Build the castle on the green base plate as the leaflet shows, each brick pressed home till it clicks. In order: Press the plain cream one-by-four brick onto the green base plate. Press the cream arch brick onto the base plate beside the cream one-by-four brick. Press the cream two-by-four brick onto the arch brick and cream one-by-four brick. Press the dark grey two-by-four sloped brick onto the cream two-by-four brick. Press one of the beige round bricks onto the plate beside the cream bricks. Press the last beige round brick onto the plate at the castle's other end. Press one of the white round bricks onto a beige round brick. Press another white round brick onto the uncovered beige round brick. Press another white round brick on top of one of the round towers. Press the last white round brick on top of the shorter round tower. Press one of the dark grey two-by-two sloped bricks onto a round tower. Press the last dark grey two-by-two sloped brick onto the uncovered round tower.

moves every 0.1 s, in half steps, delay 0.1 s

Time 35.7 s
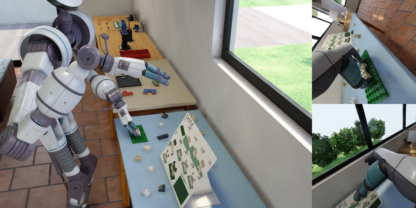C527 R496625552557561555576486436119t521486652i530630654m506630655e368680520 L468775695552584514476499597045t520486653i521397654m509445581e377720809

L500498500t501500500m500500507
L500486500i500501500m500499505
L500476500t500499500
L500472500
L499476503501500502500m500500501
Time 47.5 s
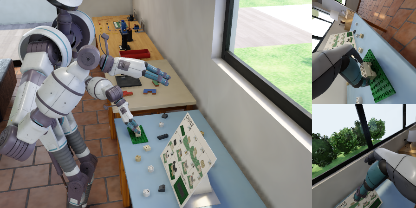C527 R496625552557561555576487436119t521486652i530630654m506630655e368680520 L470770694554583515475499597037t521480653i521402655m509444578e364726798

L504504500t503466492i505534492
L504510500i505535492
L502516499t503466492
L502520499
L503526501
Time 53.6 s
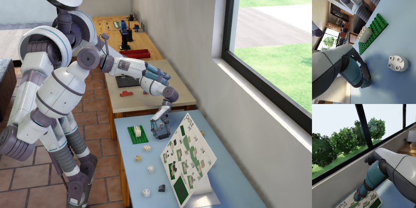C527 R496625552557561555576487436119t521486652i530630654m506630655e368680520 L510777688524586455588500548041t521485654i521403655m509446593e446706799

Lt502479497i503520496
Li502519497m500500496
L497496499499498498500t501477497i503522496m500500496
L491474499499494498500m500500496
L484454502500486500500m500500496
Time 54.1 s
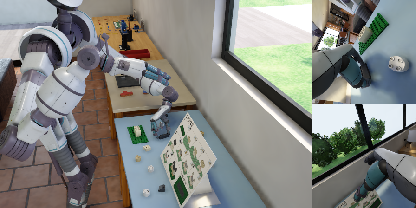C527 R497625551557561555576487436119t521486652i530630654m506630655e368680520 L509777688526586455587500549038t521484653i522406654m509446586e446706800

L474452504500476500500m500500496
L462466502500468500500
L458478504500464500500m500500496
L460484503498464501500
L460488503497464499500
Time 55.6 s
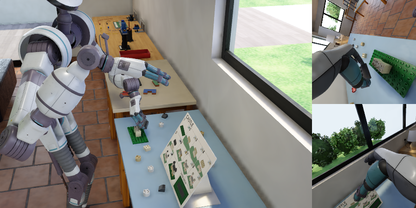C527 R497625552557561555576487436119t521486652i530630654m506630655e368680520 L481760692551586495512499599038t521484653i522406654m509444579e408707819

L462492502500464500500
L461496501502464499500
L466502501502466499500
L477514501502474499500
L486522502502484499500
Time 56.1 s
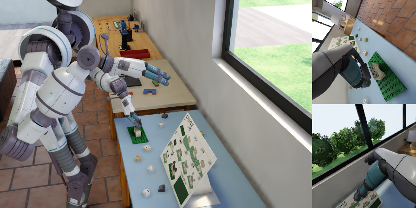C527 R496625552557561555576487436119t521486652i530630654m506630655e368680520 L472759693550586511479500598038t521484653i522406654m509444579e384719810

L491520499
L497510499
hold
hold
hold
L498510496497498499500
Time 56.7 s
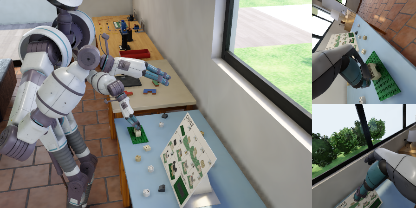C527 R497625552557561555576487436119t521486652i530630654m506630655e368680520 L470762694550586514475499597038t521484653i522406654m509444579e378722806

L498516494497496499500
L498512496
L501504497
L502504499
L500506500
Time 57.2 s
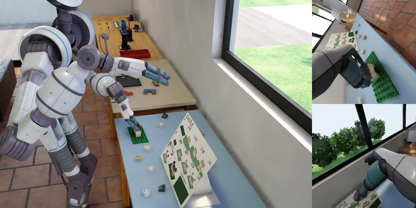C527 R496625551557561555576487436119t521486652i530630654m506630655e368680520 L470765693550586514473500596038t521484653i522406654m509444579e376723804

L500504500
L500504500
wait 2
L503504501t503468494i504531493
Lt504465493i505533492
L502510499t504464493i505534492
L502516499i505534491
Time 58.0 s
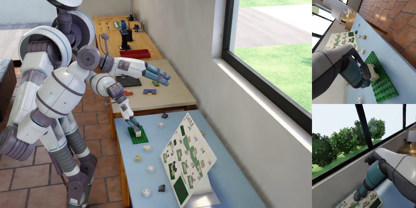C527 R496625552557561555576487436119t521486652i530630654m506630655e368680520 L470765693550585514473500596038t521483653i521406654m509444579e376723804

L503522501t504465493
L503528501
L505528502t504465493
L505528502
hold
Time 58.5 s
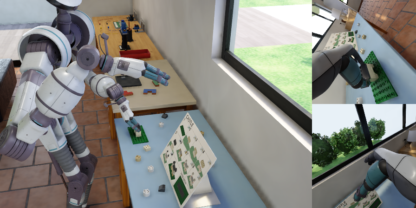C527 R496625552557561555576487436119t521486652i530630654m506630655e368680520 L470767692551585514473501596038t519484653i522407654m509444579e375723804

hold
L503522503
L503516503
hold
hold
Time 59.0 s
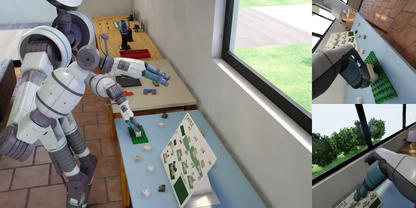C527 R496625551557561555576487436119t521486652i530630654m506630655e368680520 L470767692550585514472501596038t519484653i522407654m509444579e375724803

hold
hold
L500512504t504473496i504526495
L499506507t501491499i501509499
L498504505t500501500i500501500
Li500501500
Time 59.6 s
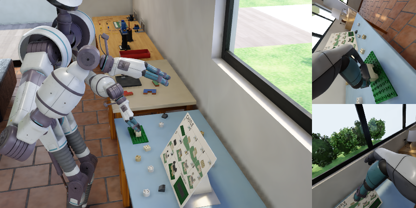C527 R496625551557561555576487436119t521486652i530630654m506630655e368680520 L470766693550585514473501596039t519484653i521406654m509444579e375723804

L499502503t500501500i500501500
Lt500501500i500500499
Lt500503500i500498500
Lt500505500i500492500m500501504
L500500500t501504500i500491500m500500507
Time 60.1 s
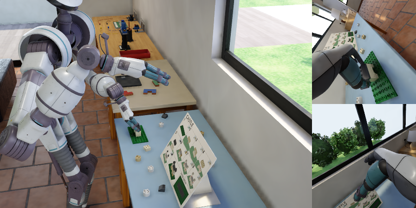C527 R496625552557561555576486436119t521486652i530630654m506630655e368680520 L470766693550586514473500596043t519487653i521404654m509444579e375723805

Lt502500500i500495500m500500507
L500496500t502498500m500500507
L497470499t501497500m500501506
L499446492500502500500m500501505
L500450463500510500500m500501503
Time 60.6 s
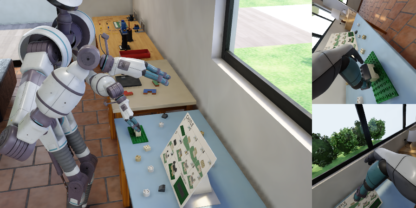C527 R496625552557561555576487436119t521486652i530630654m506630655e368680520 L470764693550586514473500596048t521489653i521397654m509445589e376722805

L502470430500520500500m500500502
L502494409501528502500
L502512400501530502500
L504520397498530501500e568534438
L502522398498532501500e566528439
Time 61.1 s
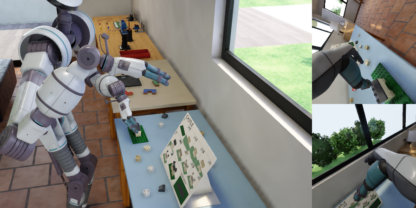C527 R497625552557561555576487436119t521486652i530630654m506630655e368679520 L470758674552585505492500600046t521488653i521397654m509446593e391729796

L501522396501532502500
L504520397501532502500
L504522397499532503500
L502522400498530501500
L503518417498524501500
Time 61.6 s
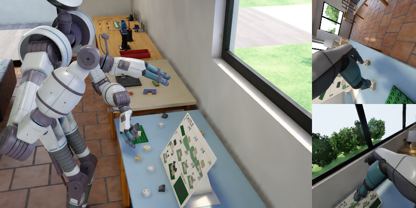C527 R496625552557561555576487436119t521486652i530630654m506630655e368679520 L471763649551586492518499598046t521488653i521397654m509446593e411735778

L501512439498518501500
L501506470499510503500
L499504492499504503500
hold
hold
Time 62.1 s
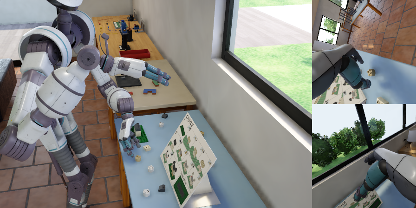C527 R497625551557561555576487436119t521486652i530630654m506630655e368680520 L471766632548586483534500594046t521488653i521397654m509446593e420736769

L507516495t500497500i500502500
L514534492t500494500i500506500
L516544491t500491500i500509500
L515542494499500498500t500489500i500510500
L509530496t500489500i501511500e490504496
